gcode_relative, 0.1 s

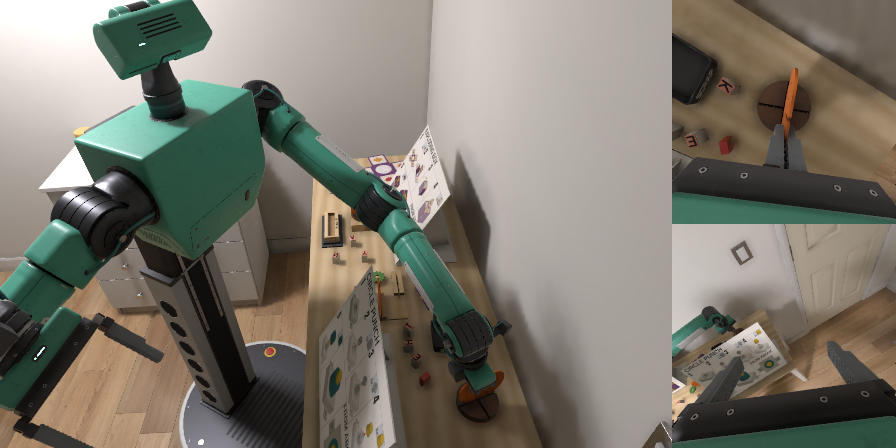R 423 -475 549, 71 24 -67, 18 -97 -15, 110. L 740 18 94, 11 14 -98, 76 -65 -1, 2. Base. Camera 817 -586 1034, -42 65 -63, 87 49 -8

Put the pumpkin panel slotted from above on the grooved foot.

T2 G91 G1 X-0.6 Y0.1 Z-2.8 A0.0 B-0.2 C0.3 S0.0
